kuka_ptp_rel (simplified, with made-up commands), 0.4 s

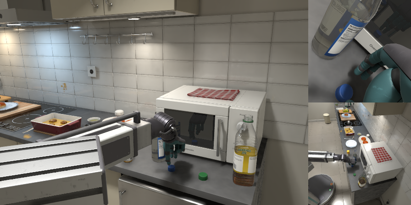R joints 60 89 52 14 -54 -24, 409 -523 56, 0 -1 -100, 76 -65 0, 45, tips 15 18 122, 24 78 123, 7 78 123, -9 31 78, -18 32 70. Torso joints 672. Camera -474 -201 565, 93 -26 -27, -28 -96 -2

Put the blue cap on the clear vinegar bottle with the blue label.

PTP_REL {A1 -0.05, A2 -3.61, A3 2.0, A4 0.65, A5 3.52, A6 -1.06}
GRIP(41.2)
SET_thumb({thumb_x -0.2, thumb_y 3.1, thumb_z 0.0})
SET_index({index_x 0.0, index_y -3.7, index_z 0.0})
SET_middle({middle_x 0.1, middle_y -2.2, middle_z 0.0})
